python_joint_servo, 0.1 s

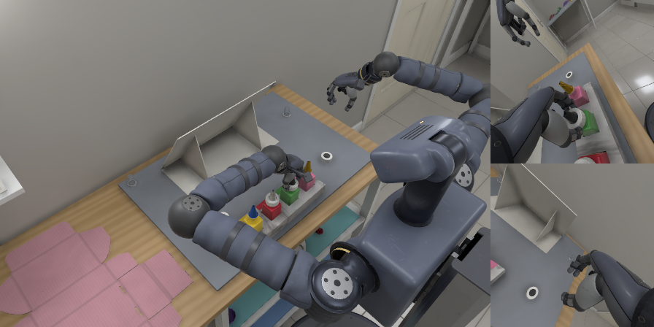R joints 126 80 -108 117 83 -71 34, 490 -351 1112, 0 0 -100, 100 10 0, 40, tips 14 19 124, 24 74 125, 6 74 125, -10 40 66, -21 39 59. L joints 100 24 -104 111 88 -41 12, 427 -64 988, 0 0 -100, -21 98 0, 33, tips 15 -23 124, 23 -72 125, 5 -70 125, -10 -41 57, -22 -41 52. Torso joints 698. Base. Camera -85 600 1985, 50 -45 -74, -67 -74 1
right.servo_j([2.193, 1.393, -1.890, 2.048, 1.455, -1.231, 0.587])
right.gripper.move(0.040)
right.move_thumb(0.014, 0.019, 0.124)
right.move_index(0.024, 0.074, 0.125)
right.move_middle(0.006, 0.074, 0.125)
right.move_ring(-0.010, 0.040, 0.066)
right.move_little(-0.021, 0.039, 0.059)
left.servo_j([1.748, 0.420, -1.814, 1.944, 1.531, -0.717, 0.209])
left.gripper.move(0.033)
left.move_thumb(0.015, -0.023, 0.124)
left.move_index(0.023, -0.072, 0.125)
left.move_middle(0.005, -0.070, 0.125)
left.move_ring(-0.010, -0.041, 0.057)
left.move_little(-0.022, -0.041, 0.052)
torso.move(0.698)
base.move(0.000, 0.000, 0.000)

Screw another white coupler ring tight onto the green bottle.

right.servo_j([2.194, 1.392, -1.890, 2.045, 1.456, -1.231, 0.585])
right.gripper.move(0.039)
right.move_thumb(0.015, 0.019, 0.124)
right.move_little(-0.021, 0.039, 0.060)
left.servo_j([1.609, 0.411, -1.659, 1.810, 1.803, -0.873, -0.357])
left.gripper.move(0.018)
left.move_thumb(0.017, -0.048, 0.116)
left.move_index(0.022, -0.057, 0.122)
left.move_middle(0.006, -0.060, 0.121)
left.move_ring(-0.010, -0.042, 0.057)
left.move_little(-0.021, -0.041, 0.052)
